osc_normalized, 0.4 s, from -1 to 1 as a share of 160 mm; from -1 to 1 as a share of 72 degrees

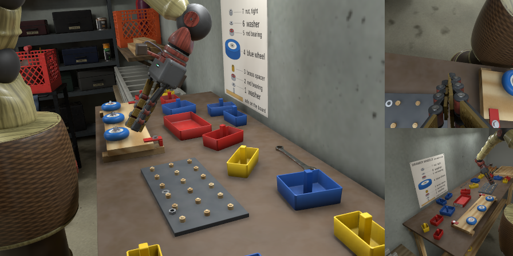R 349 -387 134, -56 13 -82, 1 99 15, 0. Base. Camera 176 -1215 387, 34 89 -31, 92 -38 -7

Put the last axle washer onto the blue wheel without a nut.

[-0.022, -0.531, -0.155, 0.065, 0.066, 0.074, 1.00, 0.000, 0.000, 0.000]
